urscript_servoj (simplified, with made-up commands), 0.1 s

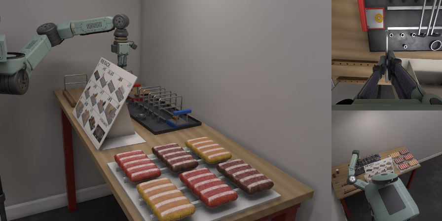R joints -61 114 79 88 66 101 -37, 727 113 169, -1 0 -100, 10 -100 0, 4. Torso joints 612. Base. Camera 275 -1334 505, 42 84 -34, 90 -43 5
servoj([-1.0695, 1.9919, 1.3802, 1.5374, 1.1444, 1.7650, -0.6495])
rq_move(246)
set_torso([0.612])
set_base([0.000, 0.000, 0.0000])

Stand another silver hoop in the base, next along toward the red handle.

servoj([-0.9115, 1.9820, 1.4484, 1.3738, 1.1831, 1.7587, -0.6332])
rq_move(255)
set_base([0.000, 0.000, 0.0001])
